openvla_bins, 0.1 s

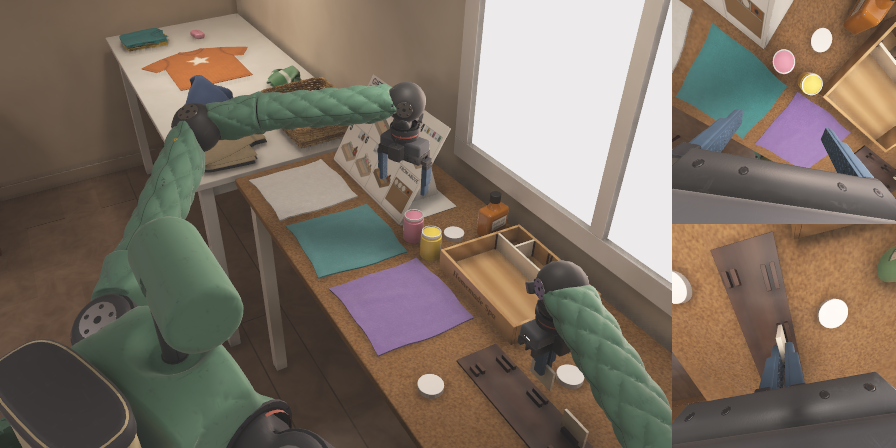R 399 274 1225, 4 80 59, 90 -28 32, 5. L 163 -103 1537, 4 81 59, 76 36 -54, 110. Base. Camera 1057, -4 -81 -59

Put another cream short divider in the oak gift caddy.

130 117 130 129 135 134 0 128 128 128 128 128 128 255 128 128 128
